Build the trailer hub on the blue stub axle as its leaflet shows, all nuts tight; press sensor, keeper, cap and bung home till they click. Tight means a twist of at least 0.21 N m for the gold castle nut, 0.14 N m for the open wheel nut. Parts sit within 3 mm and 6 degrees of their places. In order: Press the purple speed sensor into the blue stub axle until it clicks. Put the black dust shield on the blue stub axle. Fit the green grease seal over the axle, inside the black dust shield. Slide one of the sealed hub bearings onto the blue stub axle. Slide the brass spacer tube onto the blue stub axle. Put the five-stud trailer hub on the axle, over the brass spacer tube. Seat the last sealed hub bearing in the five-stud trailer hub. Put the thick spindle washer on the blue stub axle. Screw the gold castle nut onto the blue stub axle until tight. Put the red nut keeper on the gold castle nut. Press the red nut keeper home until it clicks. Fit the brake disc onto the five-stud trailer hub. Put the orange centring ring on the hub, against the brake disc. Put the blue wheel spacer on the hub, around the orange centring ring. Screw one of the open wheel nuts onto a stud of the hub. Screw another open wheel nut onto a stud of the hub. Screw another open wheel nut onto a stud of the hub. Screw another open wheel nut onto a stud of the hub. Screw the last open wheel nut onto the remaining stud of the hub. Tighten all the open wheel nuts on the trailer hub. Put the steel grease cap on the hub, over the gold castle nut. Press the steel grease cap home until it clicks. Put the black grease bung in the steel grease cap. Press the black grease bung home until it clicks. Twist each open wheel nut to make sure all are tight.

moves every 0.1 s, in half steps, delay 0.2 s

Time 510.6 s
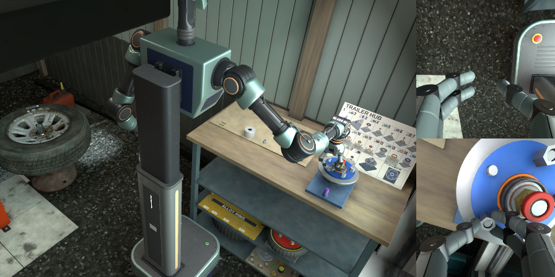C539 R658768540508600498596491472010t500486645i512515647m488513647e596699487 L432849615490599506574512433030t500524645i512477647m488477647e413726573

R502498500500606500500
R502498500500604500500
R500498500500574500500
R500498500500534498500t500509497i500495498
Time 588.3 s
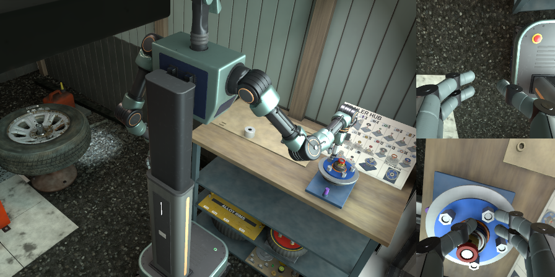C539 R664762555500600500527500596023t500479646i512520647m488520647e607711500 L444849606489599506574512433030t500524645i512477647m488477647e426726563

R498498500500434500500
R498498502500436500500
R498498502500434500500
R498500500500434500500
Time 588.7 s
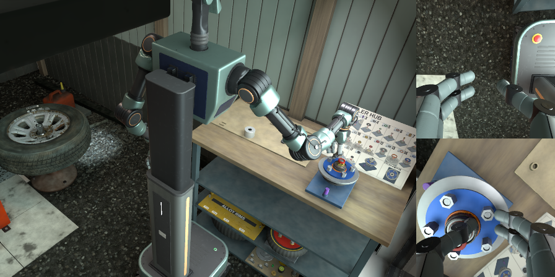C539 R665761555500600500485500599023t500479646i512520647m488520647e608711500 L444849606489599506574512433030t500524645i512477647m488477647e426726563

R498508500500442500500
R498518500500452500500
R498532500500472500500
R498542500500490500500
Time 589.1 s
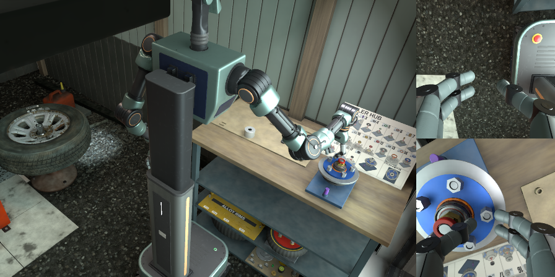C539 R665762556500600500444500583023t500479646i512520647m488520647e607711501 L444849606489599506574512433030t500524645i512477647m488477647e426726563

R498532498
Rt500496501
Rt500496501
Rt500496501
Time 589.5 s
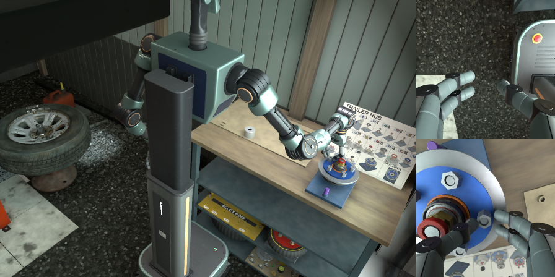C539 R664767557501600499436502577021t500481645i512520647m488520647e606713503 L443849606490599506574512433030t500524645i512477647m488477647e426726563

hold
hold
Rt500495502
hold
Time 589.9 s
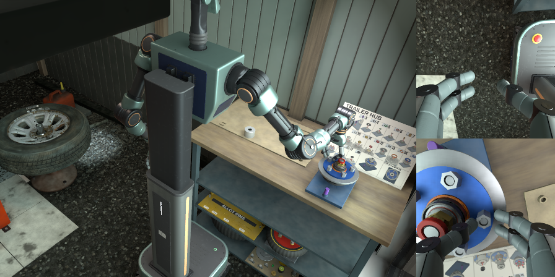C539 R664767557502600499436502577022t500481645i512520647m488520647e606713504 L444849606490599506574512433030t500524645i512477647m488477647e426726563

hold
R505524485506502507500t500498500i500495500m500495500
R508530480t500499500
R507530478506504507500i500495500m500495500
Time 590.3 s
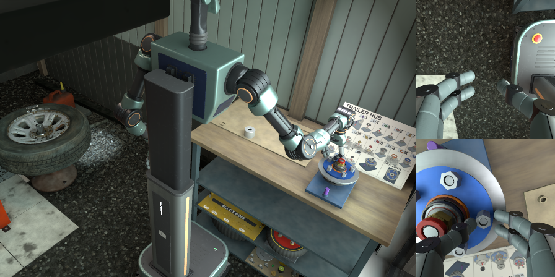C539 R664767557502600499436502577023t500479646i512520647m488520647e606713504 L444849606490599506574512433030t500524645i512477647m488477647e426726563

Ri500495500m500495500
Rt500498501i500498500m500498500
Rt500508497i500493497m500493497
Rt500522490i500482492m500483492
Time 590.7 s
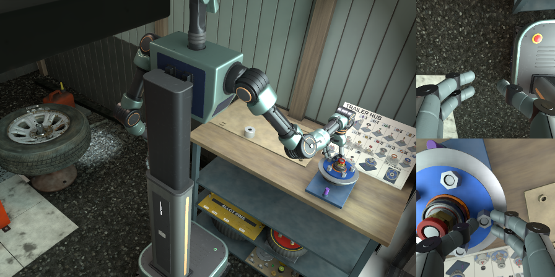C539 R665767557502600499437502577014t500482645i512514647m488514647e606713503 L443849606490599506574511433030t500524645i512477647m488477647e426726563

Rt500532481i500472485m500475486
Rt500529481i500471484
Rt500528482i500469484m500479488
Rt500522487
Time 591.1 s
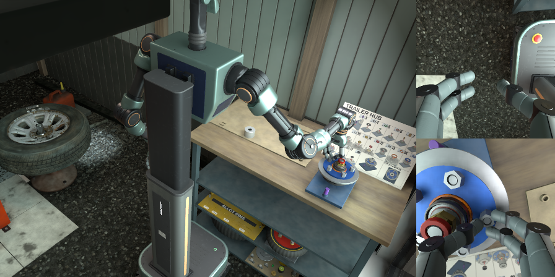C539 R665767556502600500437502578003t500492640i512516647m488507644e606713503 L444849606490599506574512433030t500524645i512477647m488477647e426726563

Rt500522487
R499530486t500518491i500472487m500482491
R497530484t500506499i500485494m500494498
R497530484499502506500t500493505i500497499m500506502
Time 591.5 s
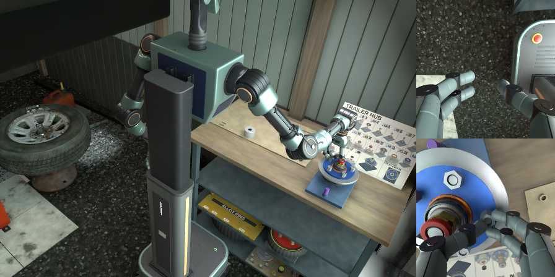C539 R665767556501600502437500578001t500493639i512516647m488507644e606712502 L443849606490599506574512433030t500524645i512477647m488477647e426726563

Rt500489506i500500499m500509503
Rt500486507i500499499m500510503
Rt500484508m500509502
Rt500481509i500497499m500503501
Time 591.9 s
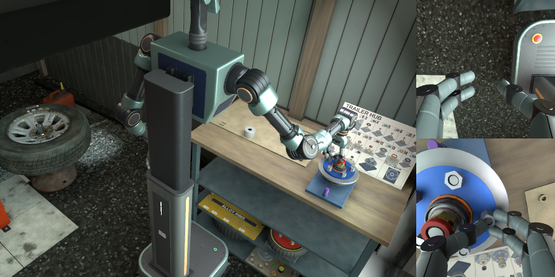C539 R665767556501600501437500577005t500494640i512519647m488513646e606712502 L444849606490599506574512433030t500524645i512477647m488477647e426726563

Rt500479509
Rt500486507i500498500m500494500
Rt500489505
Rt500490505i500499500m500493500
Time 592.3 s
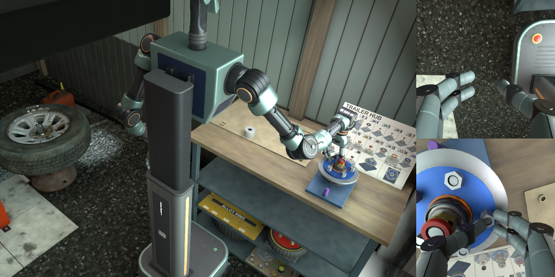C539 R665767556501600501437499577008t500493641i512518647m488518647e606712502 L443849606490599506574512433030t500524645i512477647m488477647e426726563

Rt500500502i500491497m500493497
Rt500512495i500480492m500484492
Rt500523486i500471485m500475485
Rt500523486i500470485m500475486
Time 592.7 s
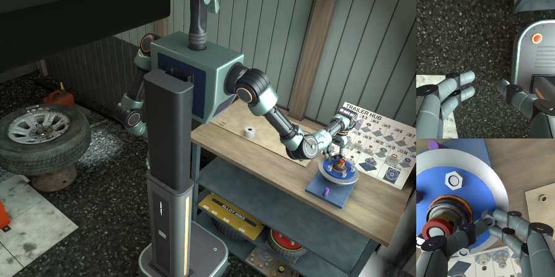C539 R665767556501600501437500577003t500494640i512518647m488511647e606712502 L443849606490599506574512433030t500524645i512477647m488477647e426726563

Rt500523485i500470485
hold
hold
R496530489501516506500
R494530489501528506500
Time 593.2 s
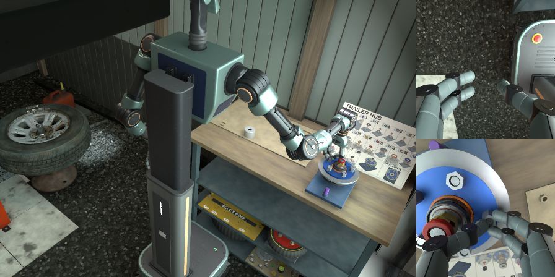C539 R665767555501600501437500577001t500495639i512517646m488510645e606712502 L444849606490599506574512433030t500524645i512477647m488477647e426726563

R494530489501536506500
R494530489501536506500
R494530489503536505500
R494530489503536505500
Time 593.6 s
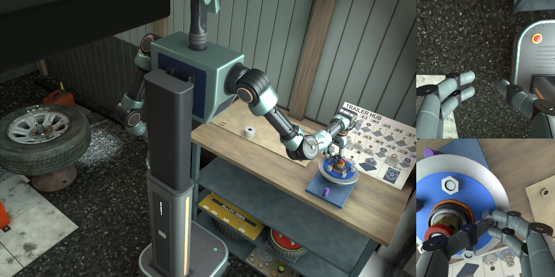C539 R665767555501600501449500586001t500495639i512517646m488510645e606712502 L444849606490599506574512433030t500524645i512477647m488477647e426726563

R494530491501536506500
R494530491499538506500
R492530491499538506500
R492530493501538504500
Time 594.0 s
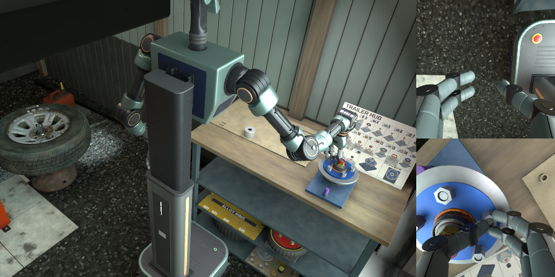C539 R665767555501600502470498596001t500496639i512517646m488510645e606712500 L444849606490599506574512433030t500524645i512477647m488477647e426726563

R494530493501536504500
R494530493501536504500
R494528493499538504500
R495528495499536504500
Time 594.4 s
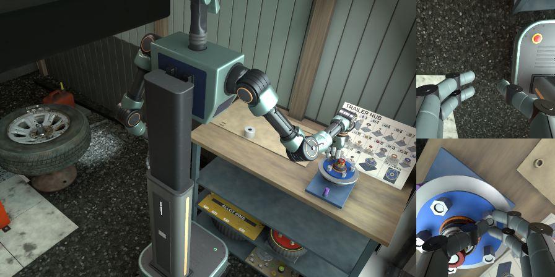C539 R665767555502600502495498600001t500496639i512517646m488510645e606712500 L444849606490599506574512433030t500524645i512477647m488477647e426726563

R495528495499524504500
Rt500521488
R497530484495506505500t500505498i500479491m500492496
R502508489t500502502i500486495m500497501
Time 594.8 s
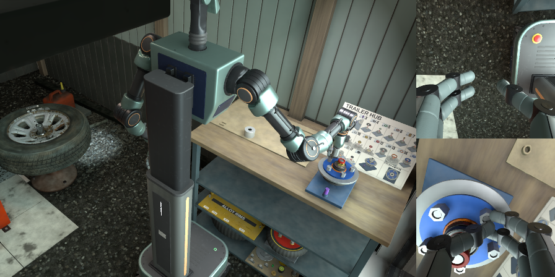C539 R665767556502600504515495599000t500509631i512509642m488496638e606712499 L444849606490599506574512434030t500524645i512477647m488477647e426726563

Rt500478514i500510507m500518510
Rt500473515i500515509m500519510
Rt500470514i500512507m500517508
R498498500500500500500t500484507i500507503m500516507 L498500500
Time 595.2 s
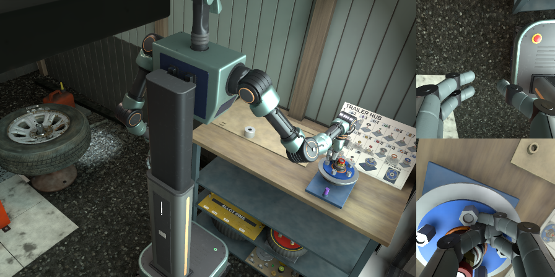C539 R665771554500600502517498598000t500511633i512498640m488493639e605713500 L444848606489599506574512433030t500524645i512477647m488477647e426726563

Rt500489504m500510504
Rt500491502m500508503
R496504499t500496500
hold
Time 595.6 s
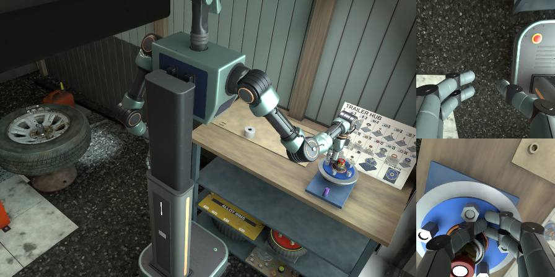C539 R665770554500600502517498599000t500491645i512508646m488508646e606712500 L444848606490599506574512433030t500524645i512477647m488477647e426725563

Rt500499500
Rt500508497i500493497m500494497
R495502503t500516492i500487494m500487494
R491498506496502501500t500523488i500481491m500482491
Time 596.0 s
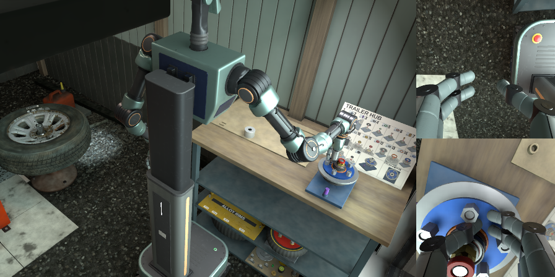C539 R665770554500600502517498599006t500487645i512510646m488510646e606712500 L444848606490599506574512433030t500524645i512477647m488477647e426725563

R490492508t500495503i500504502m500504502
Rt500492505i500508504m500508504
hold
Rt500493504
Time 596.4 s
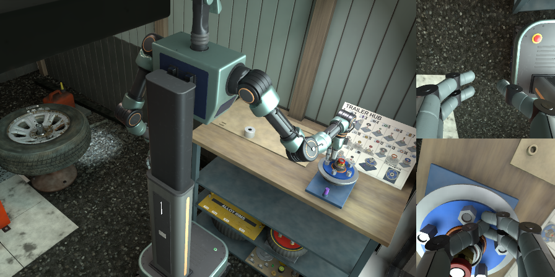C539 R664770555500600500518500598000t500495642i512504644m488505644e605713501 L444848606489599506574512433030t500524645i512477647m488477647e426725563

Rt500493503
Rt500492503i500501500
Rt500492503
R498496498500500500500t500491503
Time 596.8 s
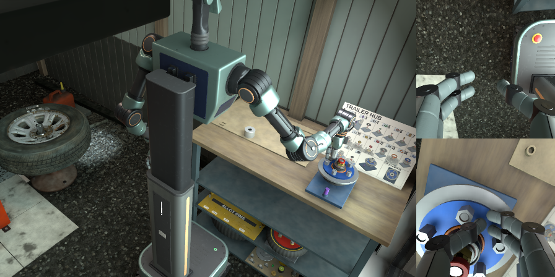C539 R664769556500600500517500598000t500492644i512510647m488510647e605713501 L444848606489599506574512433030t500524645i512477647m488477647e426725563

Rt500491503
Rt500492503
hold
R495500495
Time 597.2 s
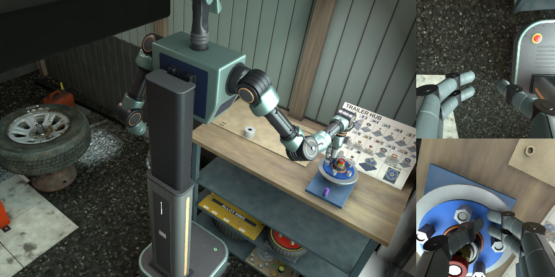C539 R664769556500600500517499599004t500489645i512510647m488510647e605713502 L444848606489599506574512433030t500524645i512477647m488477647e426725563

R494500493
R492502490
R491502488t500494501
hold
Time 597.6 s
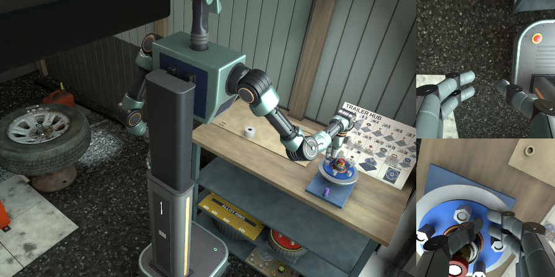C539 R664769556500600501517499599005t500488646i512510647m488510647e605713502 L444848606489599506574512433030t500524645i512477647m488477647e426725563

hold
hold
hold
hold
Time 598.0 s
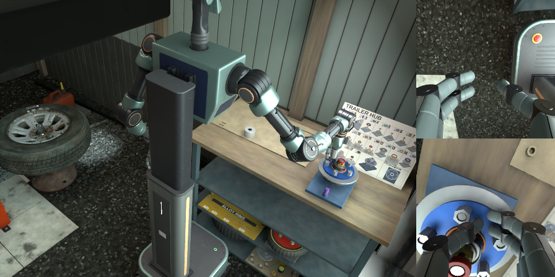C539 R664769555500600501517499599004t500489645i512510647m488510647e605713501 L444848606489599506574512433030t500524645i512477647m488477647e426725563

hold
Rt500494502
Rt500490502i500504500m500504500
R495492495
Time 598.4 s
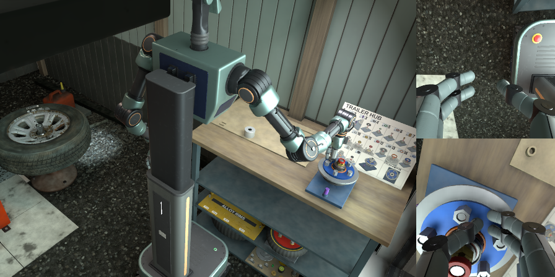C539 R664769555500600500517500599005t500488645i512510647m488510647e605713501 L444848606489599506574512433030t500524645i512477647m488477647e426725563

R494482493t500489502
R494472493
R493470495t500494501
R493478497t500497501
